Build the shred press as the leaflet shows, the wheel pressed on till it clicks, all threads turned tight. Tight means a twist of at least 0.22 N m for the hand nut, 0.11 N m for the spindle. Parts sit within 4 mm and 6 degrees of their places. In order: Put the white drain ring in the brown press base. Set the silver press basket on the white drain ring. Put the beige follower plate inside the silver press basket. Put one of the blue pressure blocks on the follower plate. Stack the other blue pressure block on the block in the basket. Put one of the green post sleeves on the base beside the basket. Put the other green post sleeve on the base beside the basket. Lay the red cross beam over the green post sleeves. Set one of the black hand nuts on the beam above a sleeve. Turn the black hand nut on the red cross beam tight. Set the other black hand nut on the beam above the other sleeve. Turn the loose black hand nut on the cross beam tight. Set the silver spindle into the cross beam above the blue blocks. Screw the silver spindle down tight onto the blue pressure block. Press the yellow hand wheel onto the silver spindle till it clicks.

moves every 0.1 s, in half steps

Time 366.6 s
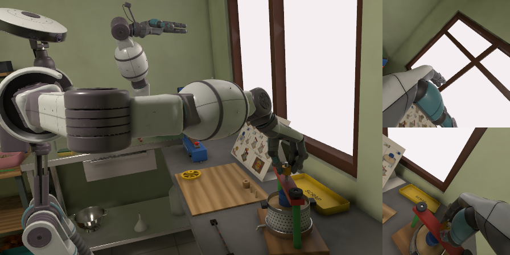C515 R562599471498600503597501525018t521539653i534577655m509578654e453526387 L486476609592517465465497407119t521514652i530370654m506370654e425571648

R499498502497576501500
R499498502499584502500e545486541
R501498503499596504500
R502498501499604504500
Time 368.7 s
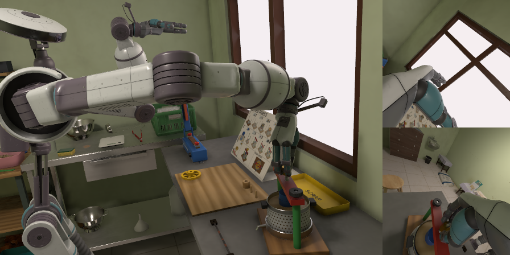C515 R562599472499600502439501421022t521535654i534578655m509578654e488517435 L486476609592517465465497407119t521514652i530370654m506370654e425572648

R500500500m500501500
Rt500498500i500503500m500503500
Rt500495500i500507500m500506500
Rt500495499i500507500
Rt500498500i500504500
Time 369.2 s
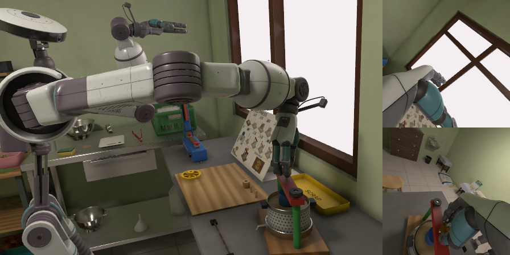C515 R562599472499600502439501421033t521531653i534585655m509584654e488517435 L486476609592517465465497407119t521514652i530370654m506370654e425572648

hold
Rt500501500i500499500
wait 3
R500498500
R500494500500496500500
R500494500500470500500
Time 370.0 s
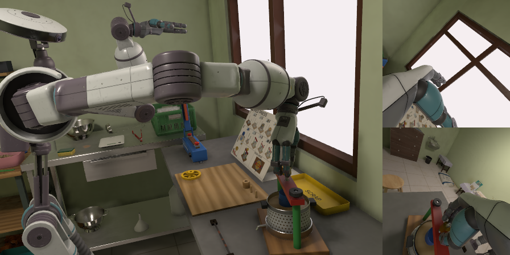C515 R562598472499600502440501420032t521532653i534584655m509584654e488516435 L486476609592517465465497407119t521514652i530370654m506370654e425572648

R500494500501438498500e484474471
R498496499501412496500
R498494499501398496500
R496498499501392496500e455484421
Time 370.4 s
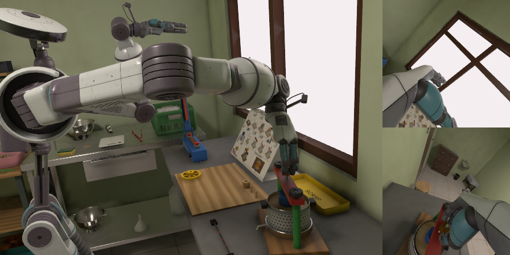C515 R562598472498600502495502400032t521532653i534584655m509584654e483512425 L486476609592516464464497407119t521514652i530370654m506370654e425572648

R498500499501390496500
R498500499501390496500
R498502499501392496500
R499498497504392495500
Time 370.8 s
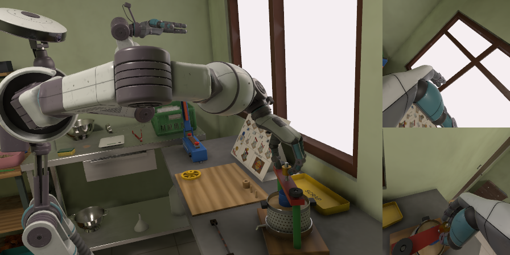C515 R562598472497600501570503428032t521532653i534584655m509584654e471513406 L486476609592517464464497407119t521514652i530370654m506370654e425572648

R499498497504392495500
R499500496503400497500
R501500498503410497500
R503502499505420497500
